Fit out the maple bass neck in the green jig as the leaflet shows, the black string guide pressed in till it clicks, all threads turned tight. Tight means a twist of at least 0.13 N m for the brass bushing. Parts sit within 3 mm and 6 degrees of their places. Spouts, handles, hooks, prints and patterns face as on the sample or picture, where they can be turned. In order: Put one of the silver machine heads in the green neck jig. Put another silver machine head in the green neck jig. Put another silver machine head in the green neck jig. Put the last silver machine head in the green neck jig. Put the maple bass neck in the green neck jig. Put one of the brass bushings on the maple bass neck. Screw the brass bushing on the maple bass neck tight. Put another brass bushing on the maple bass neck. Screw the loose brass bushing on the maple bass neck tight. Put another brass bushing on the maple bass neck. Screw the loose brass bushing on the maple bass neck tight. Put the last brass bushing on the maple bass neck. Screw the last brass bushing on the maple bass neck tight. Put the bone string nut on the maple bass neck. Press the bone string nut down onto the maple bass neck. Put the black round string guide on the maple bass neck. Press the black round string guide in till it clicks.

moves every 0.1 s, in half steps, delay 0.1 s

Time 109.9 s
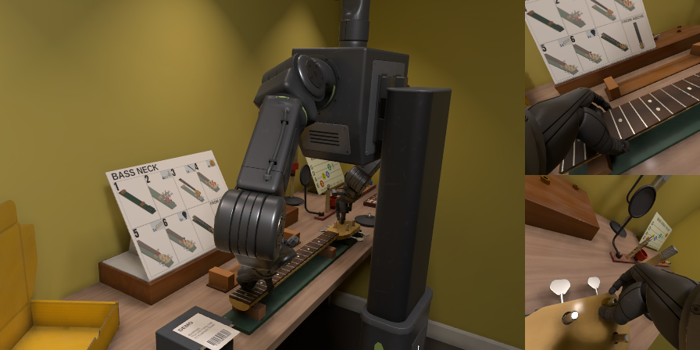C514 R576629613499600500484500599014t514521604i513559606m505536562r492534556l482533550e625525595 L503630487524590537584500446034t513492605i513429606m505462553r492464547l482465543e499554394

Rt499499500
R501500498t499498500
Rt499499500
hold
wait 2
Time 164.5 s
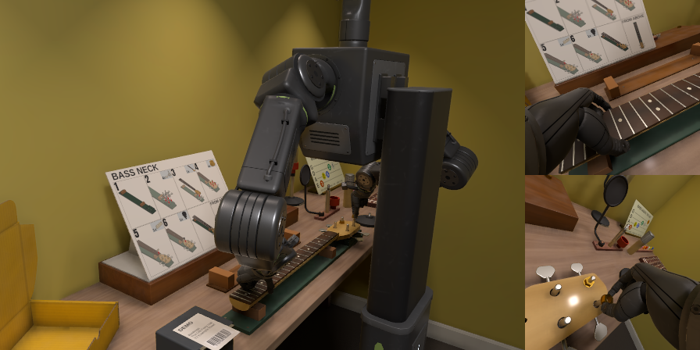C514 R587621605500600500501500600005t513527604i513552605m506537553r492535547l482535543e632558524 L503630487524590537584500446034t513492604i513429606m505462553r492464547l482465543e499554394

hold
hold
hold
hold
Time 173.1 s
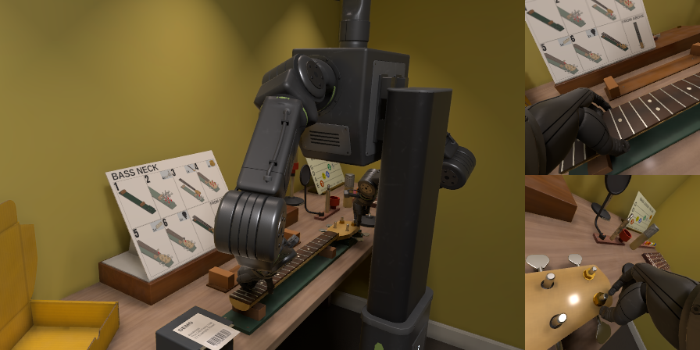C514 R590629608500600499502501600012t513521604i513556605m505537562r492534555l482533550e632559527 L503630487524590537584500446034t513492604i513429606m505462553r492464547l482465543e499554394

R478500495
R476500496
R476500502t501502500
R480500509
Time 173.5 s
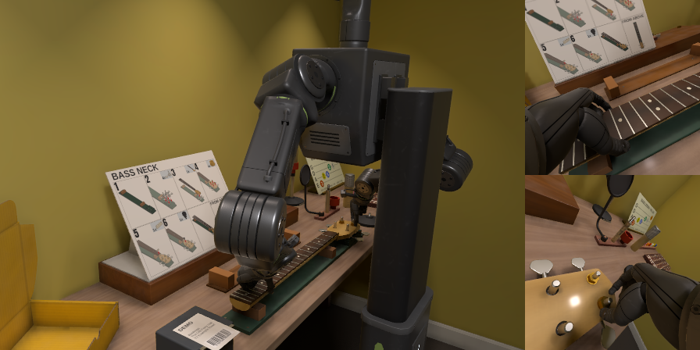C514 R587629608500600500502500600015t511520604i513557605m505537562r492534555l482533550e631560528 L503630487524590537584500446034t513492604i513429606m505462553r492464547l482465543e499554394

R482500511t502502500
R485500483t503503500
R488500454t503505500 Lt500486499i501514498
R498500453
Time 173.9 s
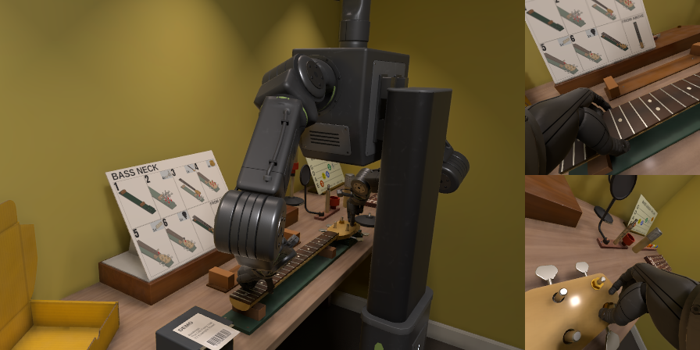C514 R585629608500600500502500600015t513520605i513558605m505537562r492534555l482533550e629562529 L503630487524590537584500446034t513492604i513429606m505462553r492464547l482465543e499554394

R509500471t500501500e509486479
R517500494t499499500e514486498
R522500505
R524500504i499498500
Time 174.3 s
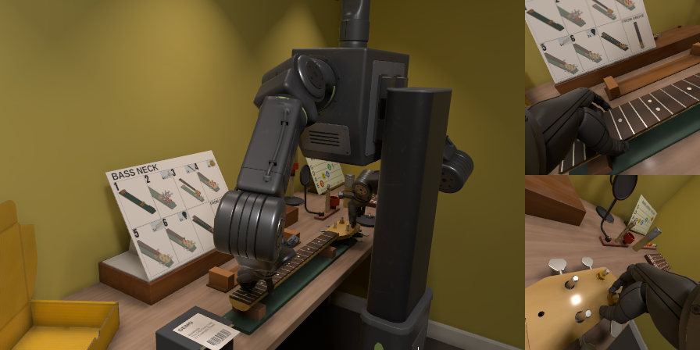C514 R585629603500600500502500600014t513522605i513559605m505537562r492534555l482533550e630561524 L503630487524590537584500446034t512493604i513429605m505462553r492464547l482465543e499554394

R524500498
R522500490i499496500
R519500485
R511500487i500494499
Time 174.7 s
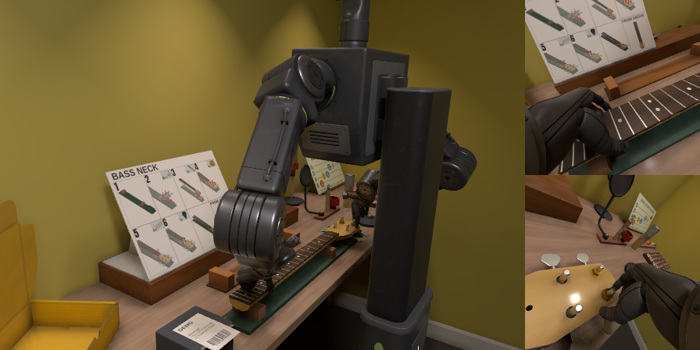C514 R589629603500600500502500600015t513521605i512561606m505537562r492534555l482533550e632559524 L503630487524590537584500446034t512493604i512429605m505462553r492464547l482465543e499554394

hold
Ri501493499
hold
Ri501494499 Lt502485499
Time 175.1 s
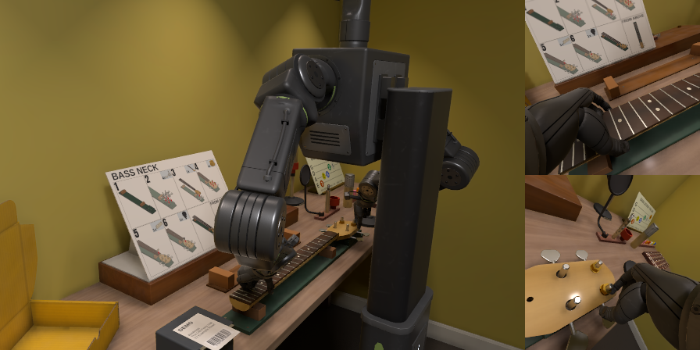C514 R590629602500600500502500600014t513521605i512559606m505537562r492534555l482533550e632558522 L503630487524590537584500446034t512493604i512429605m505462553r492464547l482465543e499554394

hold
hold
R502500531i501495499
R504500557
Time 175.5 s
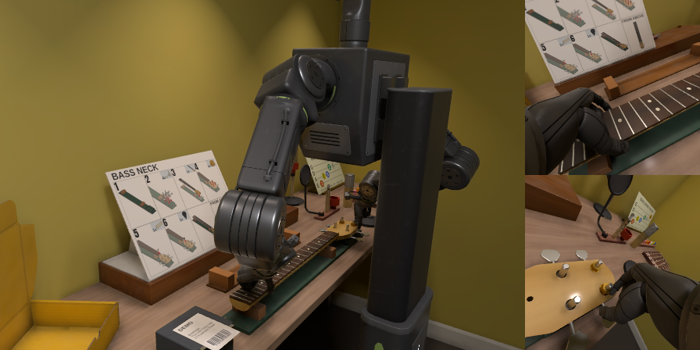C514 R590629602500600500502500600013t513521605i512557605m505537562r492534555l482533550e632558522 L503630487524590537584500446034t512492604i512429605m505462553r492464547l482465543e499554394

R499500554
R491500531i500501500
R484500508i500503501
R478498495i500504501
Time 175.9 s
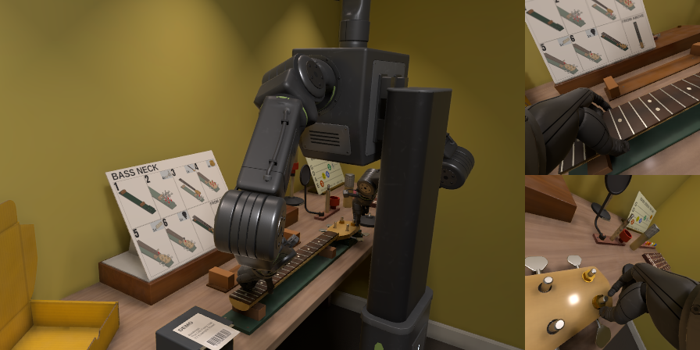C514 R590629608500600499502501600011t513521605i513553605m505537562r492534555l482533550e632559528 L503630487524590537584500446034t512492604i512429605m505462553r492464547l482465543e499554394

R477498498
R476500502i499502500
R480500509
R482500511t503503500
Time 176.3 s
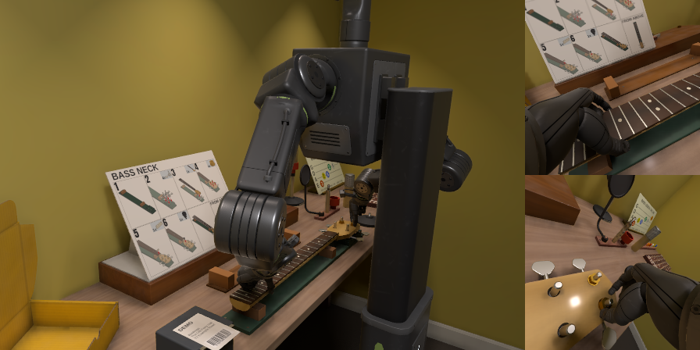C514 R587629608500600500502500600016t511518605i513557605m505537562r492534555l482533550e631561528 L503630487524590537584500446034t513492604i512429605m505462553r492464547l482465543e499554394

R485500483
R489500455t503506499
R498500453
R507500471t500501500e509486479
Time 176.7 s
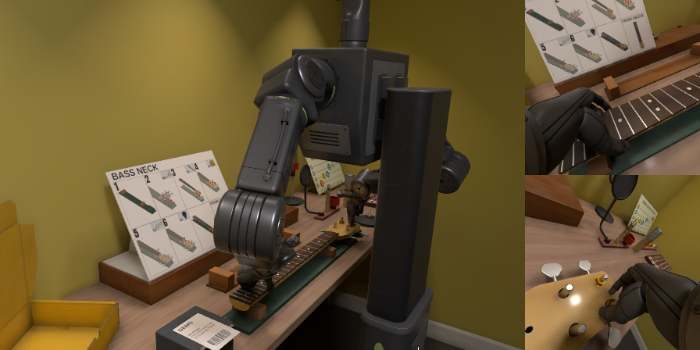C514 R584629605500600500502500600013t514522604i513558605m505537562r492534555l482533550e629562527 L503630487524590537584500446034t512492604i513429605m505462553r492464547l482465543e499554394

R517500494t499499500e514486498
R522500505
R524500504t499499500i500498500
R524500498i500497499
